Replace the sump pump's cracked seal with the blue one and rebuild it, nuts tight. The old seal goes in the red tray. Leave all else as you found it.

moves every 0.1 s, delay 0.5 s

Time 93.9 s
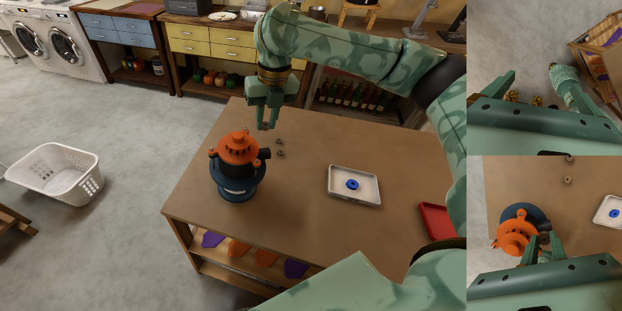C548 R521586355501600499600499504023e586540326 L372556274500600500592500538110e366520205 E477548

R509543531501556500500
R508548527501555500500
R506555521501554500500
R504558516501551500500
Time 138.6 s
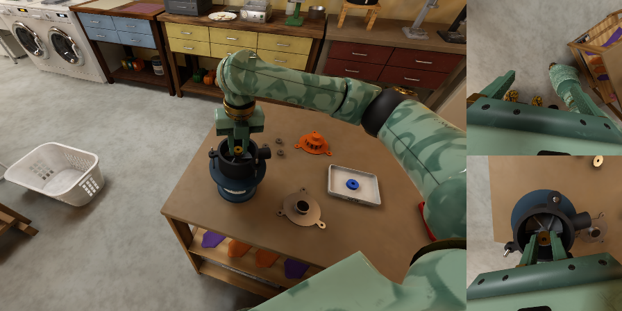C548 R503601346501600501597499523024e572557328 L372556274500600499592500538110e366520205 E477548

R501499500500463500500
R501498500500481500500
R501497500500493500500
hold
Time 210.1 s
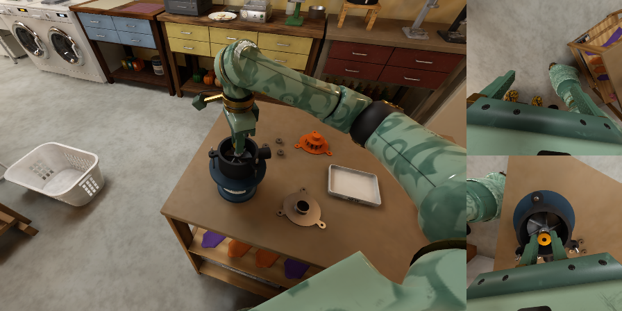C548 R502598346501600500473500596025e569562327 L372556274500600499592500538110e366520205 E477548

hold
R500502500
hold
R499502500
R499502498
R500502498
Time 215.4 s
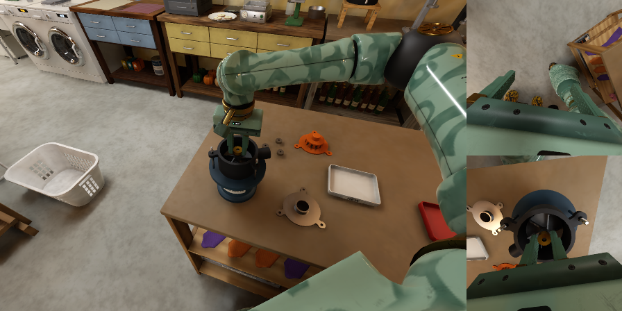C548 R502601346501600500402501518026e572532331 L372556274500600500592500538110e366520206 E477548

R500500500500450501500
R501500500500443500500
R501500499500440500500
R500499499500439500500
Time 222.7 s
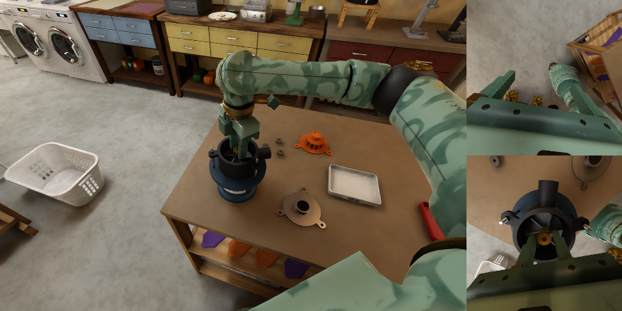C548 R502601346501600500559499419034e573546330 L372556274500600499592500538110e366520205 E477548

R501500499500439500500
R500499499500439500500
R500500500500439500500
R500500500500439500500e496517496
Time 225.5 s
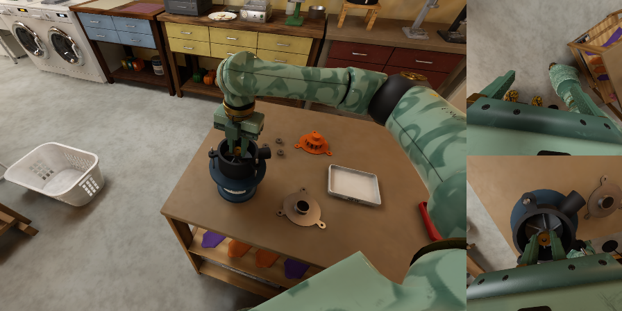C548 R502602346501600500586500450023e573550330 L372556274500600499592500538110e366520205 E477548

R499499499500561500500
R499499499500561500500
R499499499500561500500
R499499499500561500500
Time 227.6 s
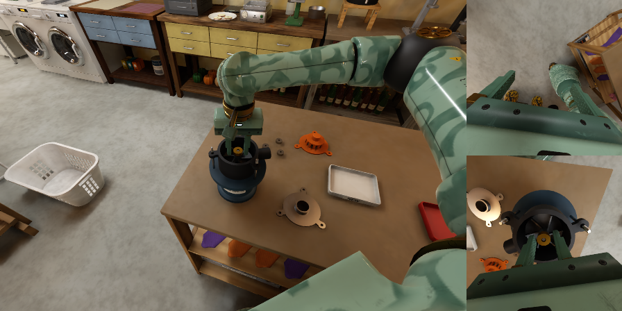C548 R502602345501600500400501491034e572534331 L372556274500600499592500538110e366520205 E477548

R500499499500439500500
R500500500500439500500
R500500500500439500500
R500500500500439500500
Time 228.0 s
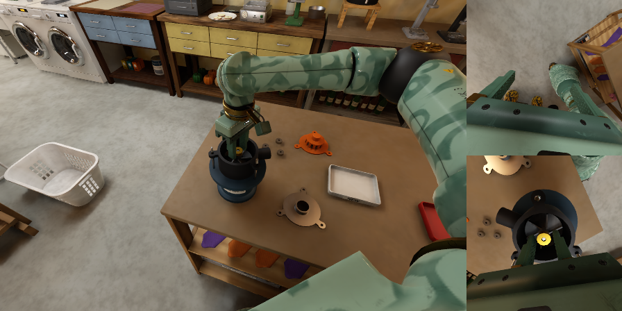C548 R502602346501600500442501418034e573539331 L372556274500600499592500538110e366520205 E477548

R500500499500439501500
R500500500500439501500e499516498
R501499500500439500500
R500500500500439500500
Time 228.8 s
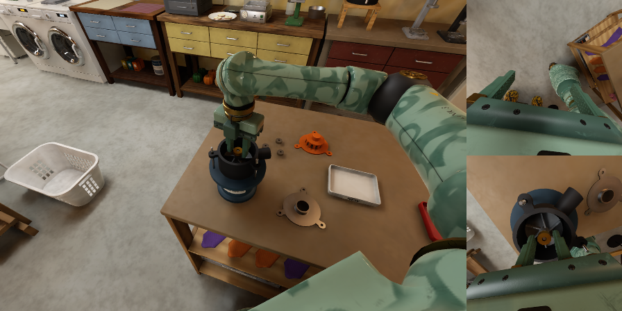C548 R502602346501600500593499462034e573550330 L372556274500600500592500538110e366520205 E477548

R500500499500439500500
R500500499500440500500
R500499500500446500500
R500500500500454500478
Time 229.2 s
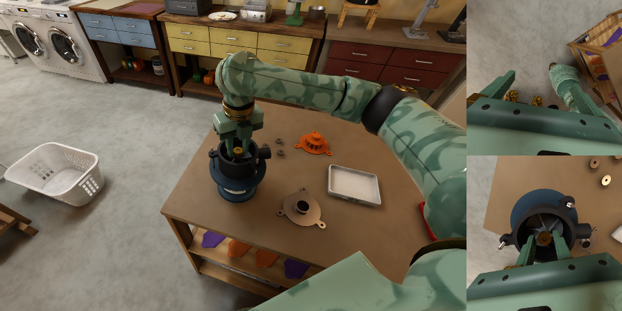C548 R502602345501600500592499539034e572556329 L372556274500600499592500538110e366520205 E477548

R500500500500473500500
R501500500500490500500
hold
R500500500500503500500
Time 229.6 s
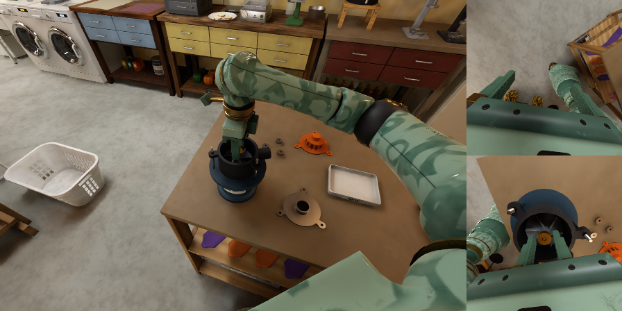C548 R502602345501600501516499599034e570562327 L372556274500600499592500538110e366520205 E477548

R500500500500519500500
R500500500500536500500e502493502
R500500499500549500500
R500499499500556500500
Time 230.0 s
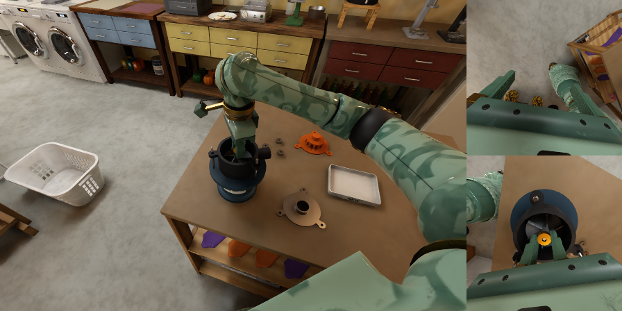C548 R502602346501600501473499596025e570565326 L372556274500600499592500538110e366520205 E477548

R500499499500558500500
R500499499500559500500
R500499499500559500500e503488503
R500499499500559500500
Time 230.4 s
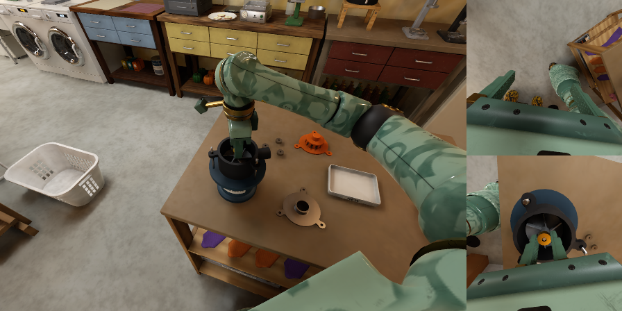C548 R502602346501600501499499600025e570564327 L372556274500600500592500538110e366520205 E477548

R500499499500559500500
R500499499500559500500
R500499499500559500500
R500499499500560500500
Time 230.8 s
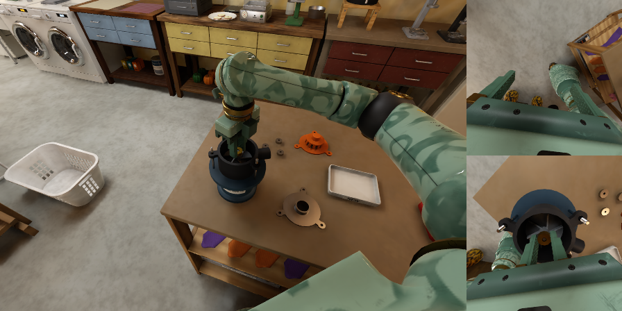C548 R502602346501600500574499567025e572557328 L372556274500600499592500538110e366520205 E477548

R500499499500560500500
R500499499500559499500
R500499499500559499500e499491501
R500499499500559500500
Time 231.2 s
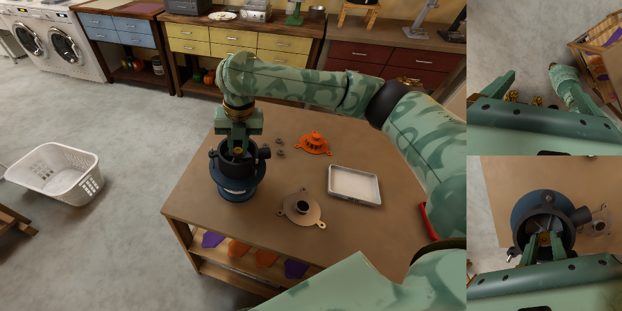C548 R502602346501600500599499487025e573551329 L372556274500600499592500538110e366520205 E477548

R499499499500559500500
R499499499500559500500
R499499499500560500500
R499499499500559500500
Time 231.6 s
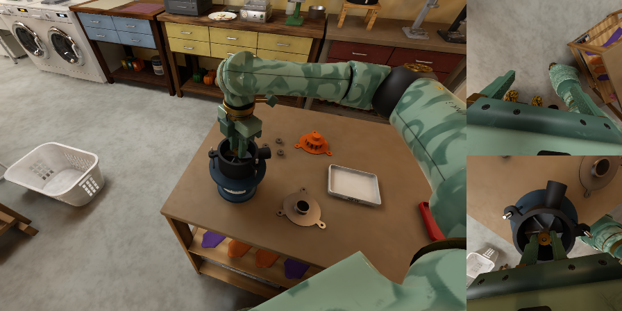C548 R502602346501600500554500416025e573546330 L372556274500600499592500538110e366520205 E477548

R499499499500559500500
R500499499500559500500
R500498499500555500500
R500498499500550500500
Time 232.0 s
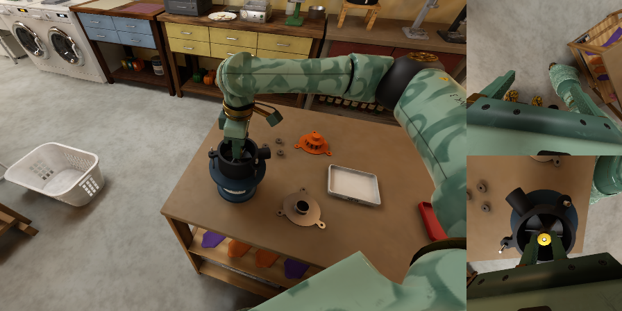C548 R502602346501600500481501402025e573542331 L372556274500600499592500538110e366520205 E477548

R499498499500541500500
R499497499500531500500
R499497499500523500500
R500497500501518500500
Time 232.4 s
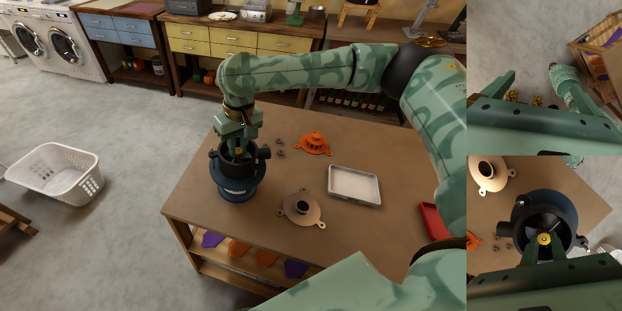C548 R502602346501600501408501460023e572536331 L372556274500600499592500538110e366520205 E477548

R500497500501511500500
hold
hold
R500497500500508500500
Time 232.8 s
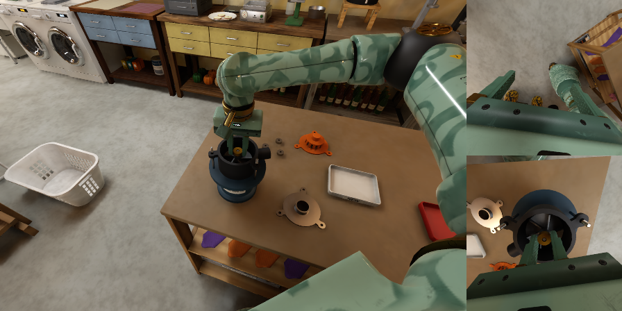C548 R502602345501600500402501518025e572532331 L372556274500600499592500538110e366520205 E477548

R500497500500516500500
R499497499500518500500
R499497499500517500500
R499497499500513501500
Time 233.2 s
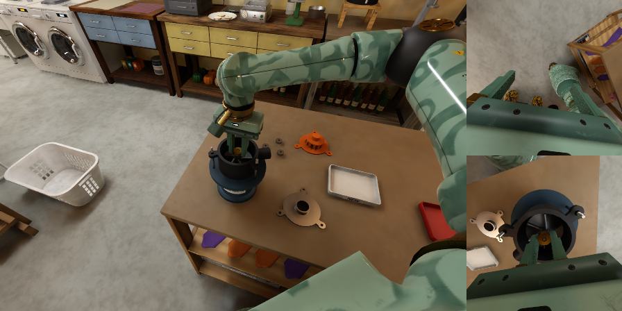C548 R503602345501600501406501535024e572531331 L372556274500600499592500538110e366520205 E477548

hold
hold
R500498500500502500510
hold
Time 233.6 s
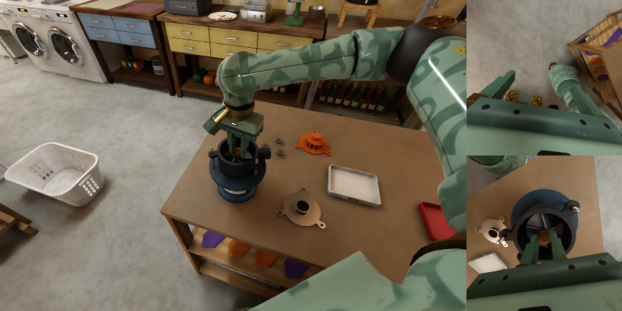C548 R503602345502600500413501550023e571530331 L372556274500600499592500538110e366520205 E477548

R500499499
R501497499
R501493500
R501483499500499500500
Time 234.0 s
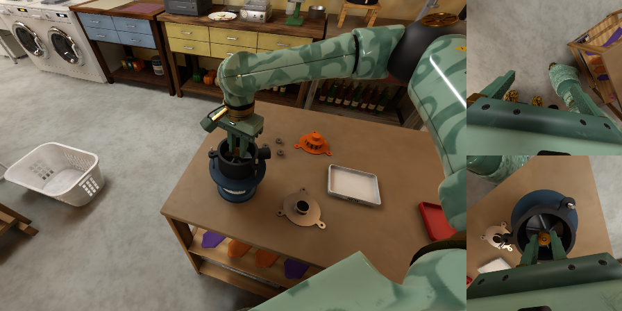C548 R502602345501600500419501558024e571529331 L372556274500600499592500538110e366520205 E477548

R501475499500497500500
R503471498500489500500
R506473497500479500528
R514480493500466500500
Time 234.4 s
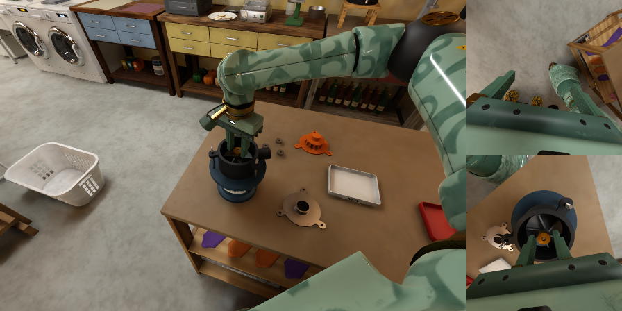C548 R502601345501600500420500559034e571529331 L372556274500600499592500538110e366520205 E477548

R523489489500455500500
R534497485500450500500
R541503482500449500500
R547510479500449499500
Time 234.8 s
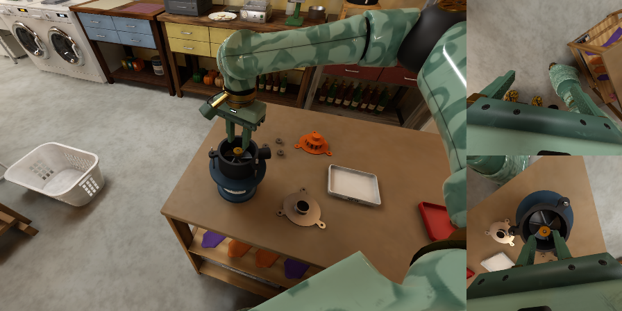C548 R503592345501600500416500553034e573524330 L372556274500600499592500538110e366520205 E477548

R549517478500449499500
R548525479499451499500
R546531480499452499500
R541538482500454500500
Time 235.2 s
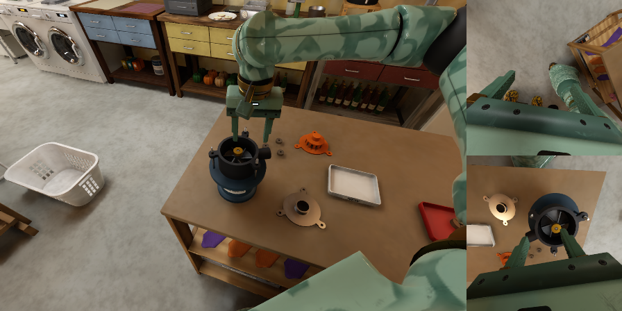C548 R512586341500600501400500496062e583526327 L372556274501600499592500538110e366520205 E477548

R535544484500457500500
R528549487500459499500
R522552491500462499500
R514548494500468500500
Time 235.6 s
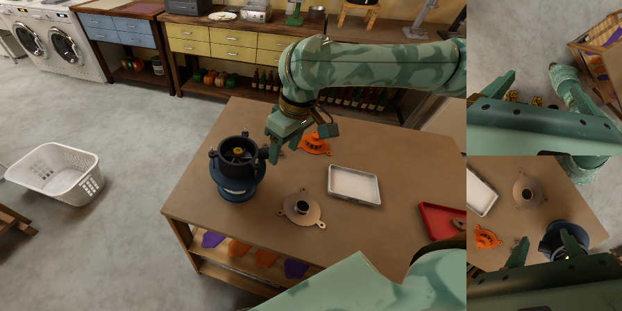C548 R529591334500600501423501436062e603534316 L372556274501600500592500538110e366520205 E477548

R509541496500474500500
R504528498501483500500
R501515499501491500500
R500505500
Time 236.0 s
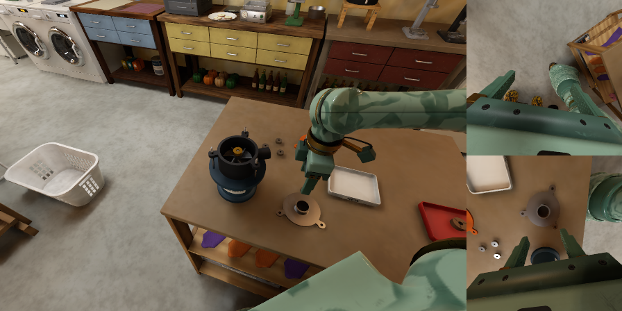C548 R547611326501600500486500401062e615542305 L372556274501600500592500538110e366520205 E477548

R500501500500499500500
hold
hold
R500503500
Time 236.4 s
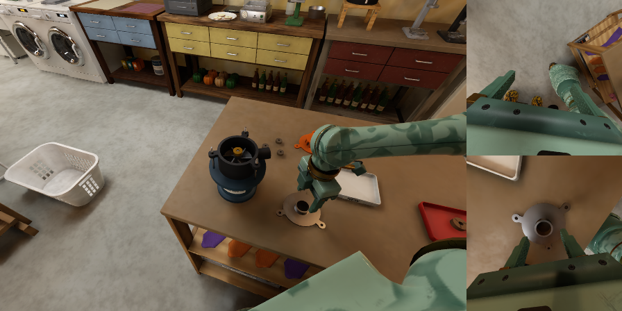C548 R551629323501600500524500403062e615547303 L372556274500600499592500538110e366520205 E477548

R500507500
R500513500
R500518501
R500518501
R500515500
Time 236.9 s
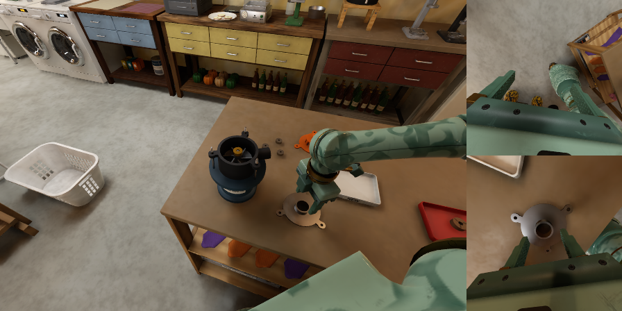C548 R551630323501600500528500404062e615547303 L372556274500600499592500538110e366520205 E477548

R500510500
R501506499
hold
R500500500
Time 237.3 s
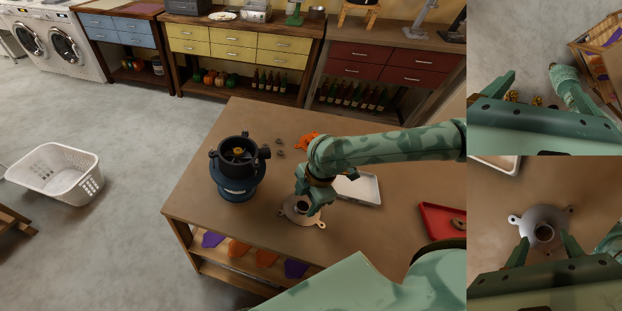C548 R551636324501600500528500404062e614549305 L372556274500600499592500538110e366520205 E477548

hold
R500499500500500500460
R500499500500500500460
R500500500500500500460
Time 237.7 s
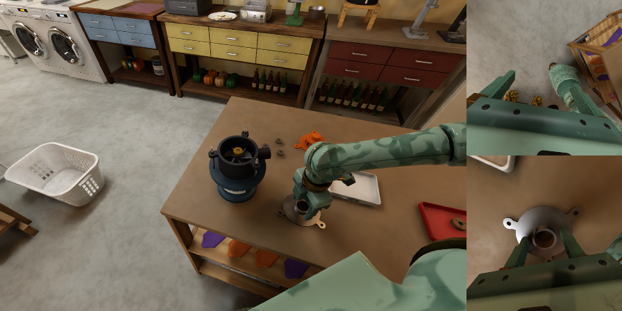C548 R551641324501600500528500404062e612551305 L372556274500600499592500538110e366520205 E477548

R500500500500500500490
R500500500500500500490
R500500500500500500490
hold
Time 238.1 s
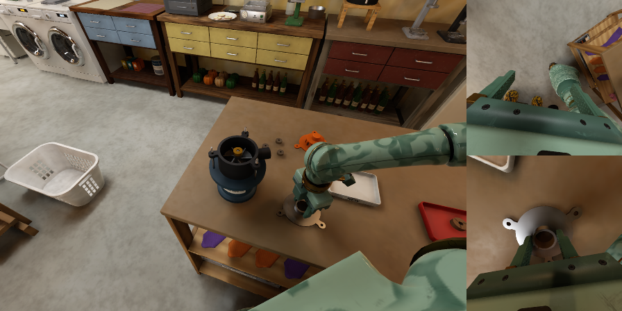C548 R551641324501600500528500404043e612551305 L372556274500600499592500538110e366520205 E477548

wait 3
R500497500
R500492500
R500480500
R499468499
R498455499
R496447500
R494443502
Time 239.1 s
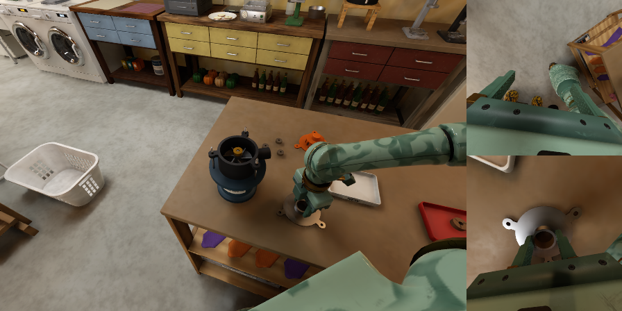C548 R551640324501600500528500404043e612551305 L372556274500600499592500538110e366520205 E477548

R491442503
R487442505
R483444507e490485514
R478447509e484483520
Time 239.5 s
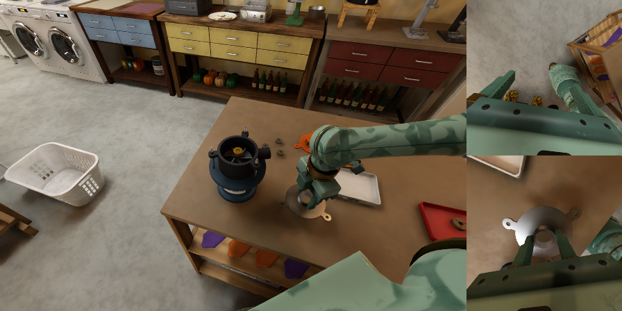C548 R551625324501600500528500404043e615547303 L372556274500600499592500538110e366520205 E477548

R472450512e475482526
R465457515e468481530
R459464518
R453475520
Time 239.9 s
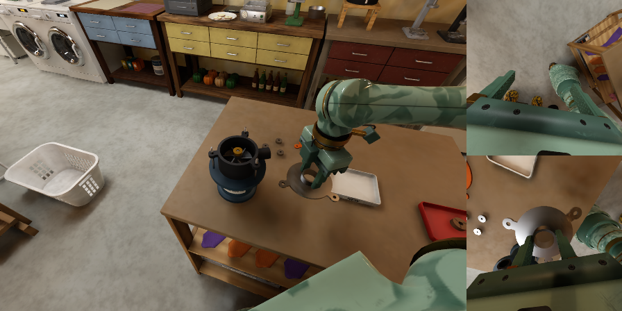C548 R547601326501600500527500404043e616541303 L372556274500600499592500538110e366520205 E477548

R450485521
R450497521
R453506521
R462512517
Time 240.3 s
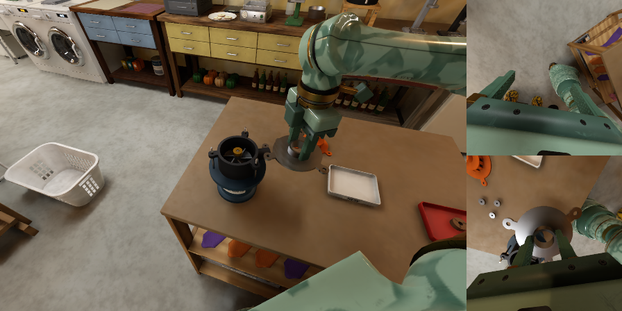C548 R534582332502600500527500404043e606534314 L372556274500600499592500538110e366520205 E477548

R472513512
R484510507
R493507503
hold
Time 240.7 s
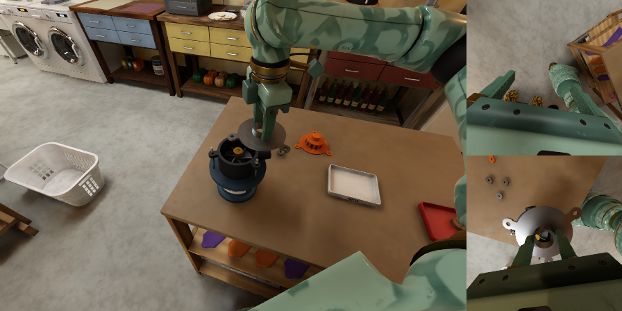C548 R513578341502600500527499404043e586529326 L372556274500600499592500538110e366520205 E477548

R500500500
hold
hold
R501502499
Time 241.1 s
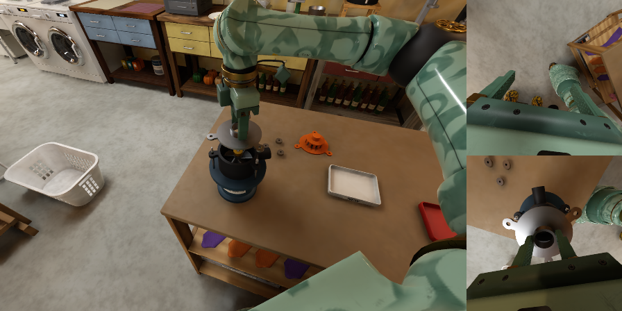C548 R503583346502600500527500404043e573531330 L372556274500600499592500538110e366520205 E477548

R501506499
R500510499500501500500
R500513500
R500514500
R501512499
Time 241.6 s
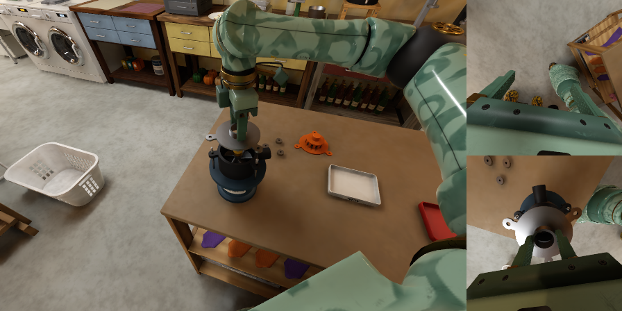C548 R502584346501600501527500404043e573532331 L372556274500600499592500538110e366520205 E477548

R501507499
R500503499
R500500500
hold
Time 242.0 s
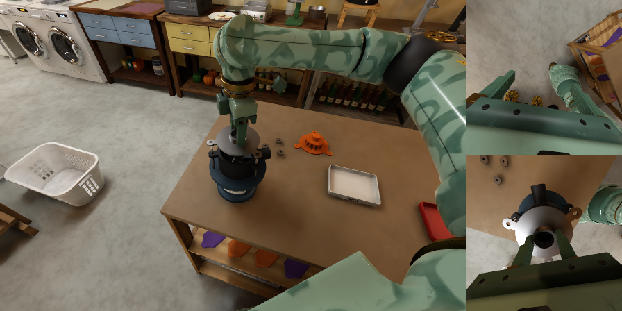C548 R502589346501600500526500404043e573535331 L372556274500600499592500538110e366520205 E477548

hold
hold
R500500499
R500502499
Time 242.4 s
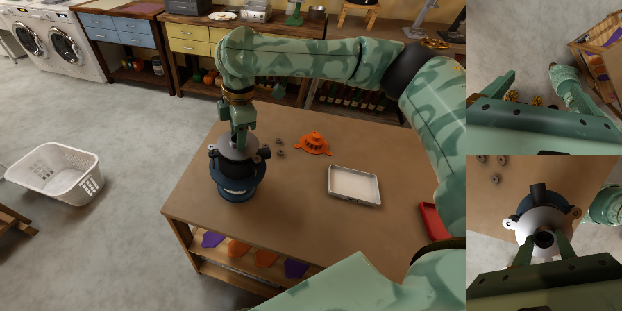C548 R502592346501600501526500404043e573537331 L372556274500600499592500538110e366520205 E477548

R500505499
R500506499
R500507499
R500506500
R501504500
hold
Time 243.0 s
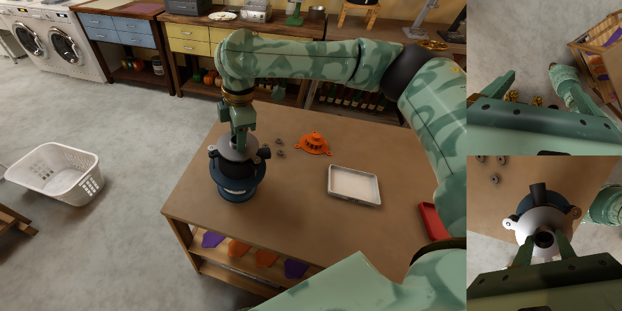C548 R502593346501600501526500404043e573538331 L372556274500600499592500538110e366520205 E477548

R500500499
hold
hold
R500501500500500500517
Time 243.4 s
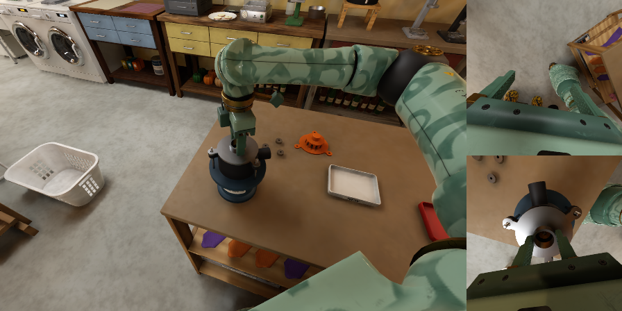C548 R502597346501600500527500404043e573540331 L372556274500600499592500538110e366520205 E477548

hold
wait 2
R501498499
R501495499
R501488500500501501500
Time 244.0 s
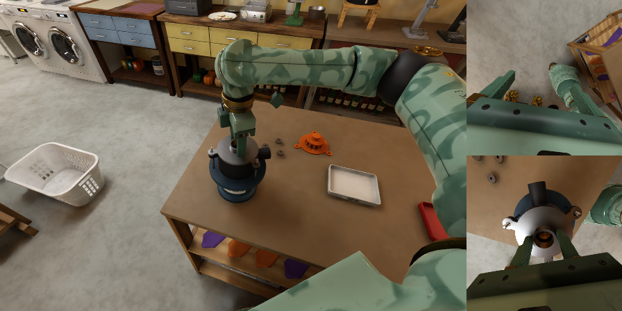C548 R502597346501600501526500404061e573540331 L372556274500600499592500538110e366520205 E477548

R501479500500503501500
R506475503500507500486
R513477507500513500500
R523484514500518500500
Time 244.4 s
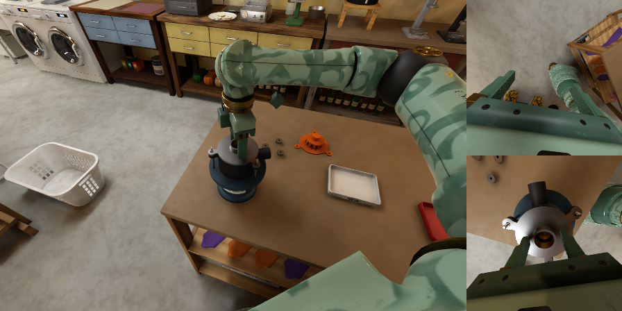C548 R502597346501600501526500404060e573540331 L372556274500600499592500538110e366520205 E477548

R534494521500520500500
R543503526500521500500
R548509530500520500500
R550513531500518500500
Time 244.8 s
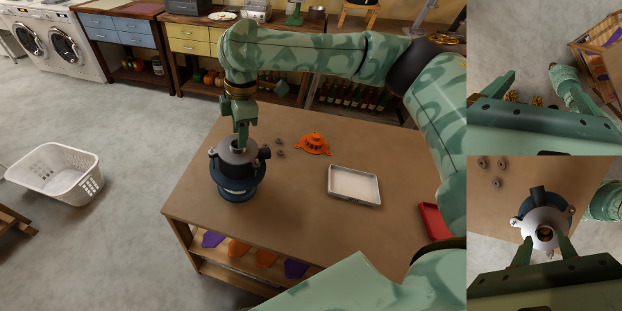C548 R504589347501600501519501402046e574536331 L372556274500600500592500538110e366520205 E477548

R550516531500517500500
R549518530500516500500
R549520530501516500500
R548522530501516500500
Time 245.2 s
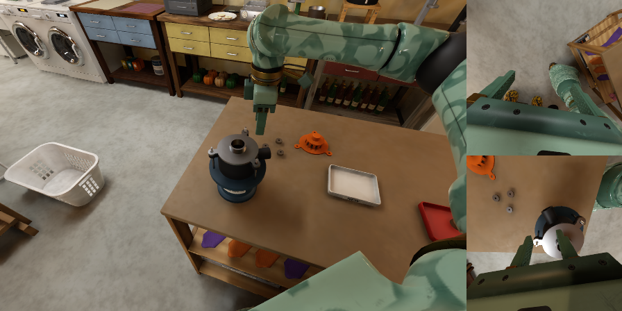C548 R519587356501600501489501401046e584533327 L372556274500600500592500538110e366520205 E477548

R548523530501515500500
R547525530501515500500
R546527529501517500500
R543530527501518499500
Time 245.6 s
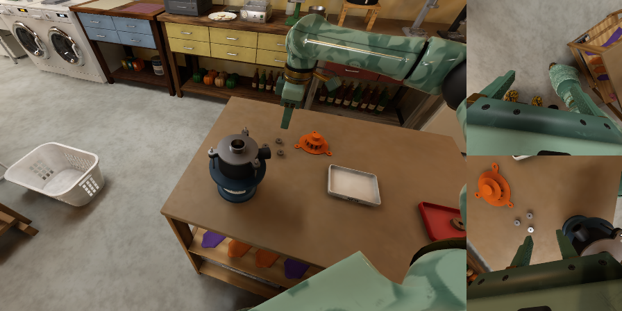C548 R541594369500600500465500406046e594537322 L372556274500600500592500538110e366520205 E477548

R540532526501519499500
R532532522501519500500
R524529516501518500500
R515523510501515500500
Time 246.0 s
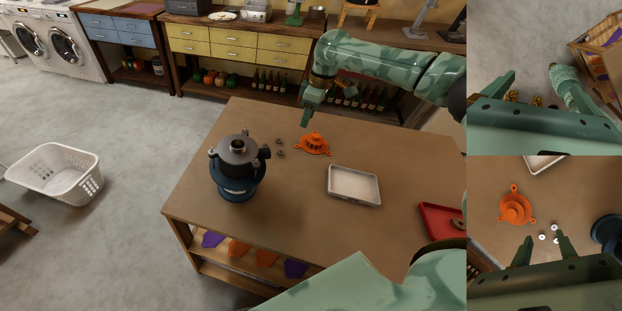C548 R561605382500600500444500417046e598541319 L372556274500600500592500538110e366520205 E477548

R506514505501509500500
R501507502501504499500
R500502501500502499500
R499500500
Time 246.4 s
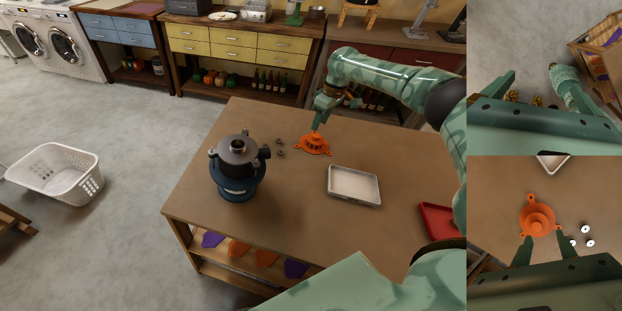C548 R577618391500600500424500435046e594547321 L372556274500600500592500538110e366520205 E477548

hold
hold
hold
R500503500
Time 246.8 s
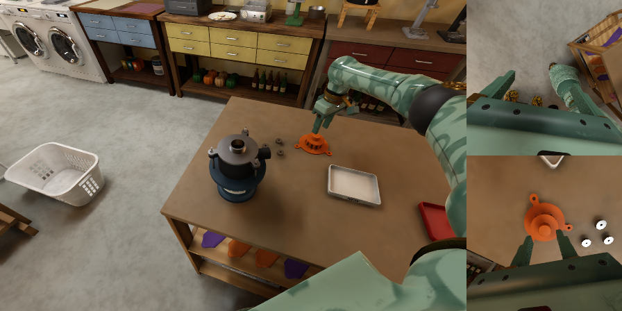C548 R580624393501600500416501445046e590551323 L372556274500600500592500538110e366520205 E477548

R500507500
R500513500
R500517500501500500500
R500518499
R500516500
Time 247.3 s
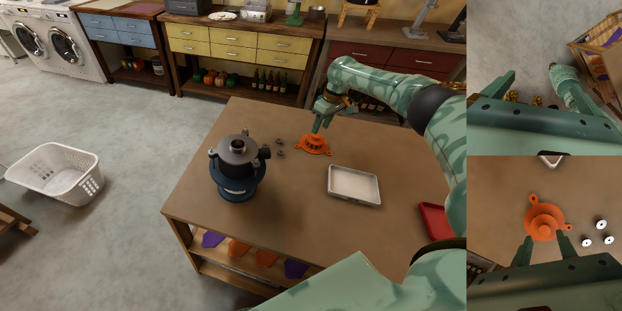C548 R580624393501600500416501446046e590551323 L372556274500600499592500538110e366520205 E477548

R500511500
R500505500
hold
hold
